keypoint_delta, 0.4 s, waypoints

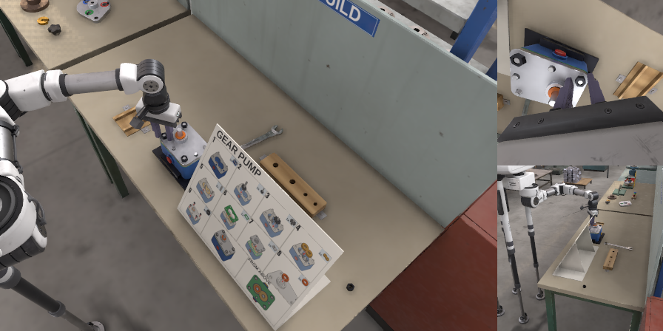R -215 899 723, 0 100 -1, -96 0 28, 27. Base. Camera 998, 3 82 57, 100 -3 0

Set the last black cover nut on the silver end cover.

R500498500500499529501499473 B500501500
